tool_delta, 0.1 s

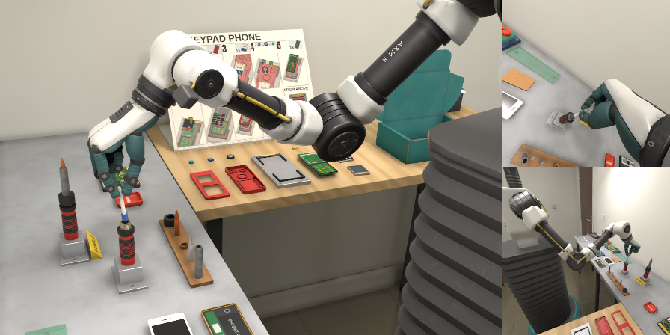R -192 410 782, 0 100 0, -93 0 -38, 0, tips 16 38 124, 17 55 126, 6 44 68, -10 41 60, -22 40 54. Base. Camera 583, 1 42 91, 100 -3 0

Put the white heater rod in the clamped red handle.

R499500503500500500500t501505499i501495499m500500500r500500500l500500500 B500500500
